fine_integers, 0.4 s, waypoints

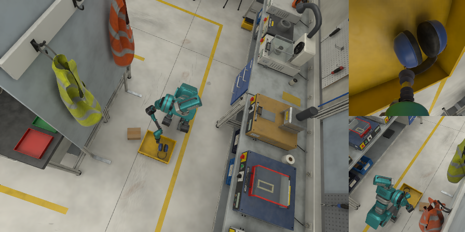R 393 -97 125, 27 37 -89, -15 93 34, 40. Camera 986 -138 2356, -41 4 -91, -31 93 18
39260,-9750,12465,-1369,27874,5241,4000

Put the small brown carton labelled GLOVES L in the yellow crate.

38852,-20693,17840,-1343,29199,3746,4000
